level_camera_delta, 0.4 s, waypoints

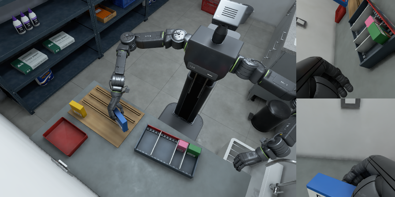R -106 909 484, 43 78 -46, -73 0 -68, 25, tips 13 18 105, 17 56 105, 4 56 105, -11 54 102, -23 52 92. L 511 905 227, -6 94 -34, 100 4 -8, 13, tips 13 -26 105, 18 -51 105, 3 -52 105, -11 -52 102, -23 -54 92. Base. Camera 1121, 5 83 56, 100 -6 0

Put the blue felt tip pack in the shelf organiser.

R620480470500479500485t499518496i500490497m500497499r500497500l501500500 L500500500500501500501t500501500i500500500m500499500r500500500 B500500500
